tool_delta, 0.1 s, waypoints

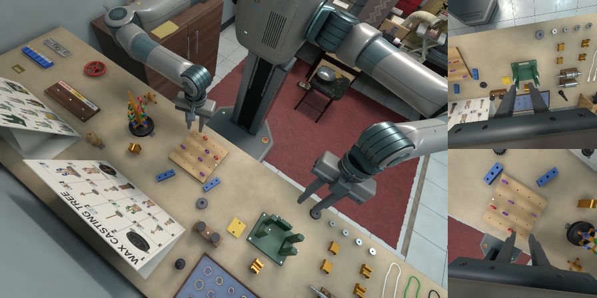R -22 729 473, 0 100 4, -97 -1 25, 35. L 311 576 146, -15 97 -21, 81 0 -58, 35. Base. Camera 1696, 11 88 46, 99 -12 0

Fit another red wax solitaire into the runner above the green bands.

R489458556502500534500 L500500500501499501500 B501500500
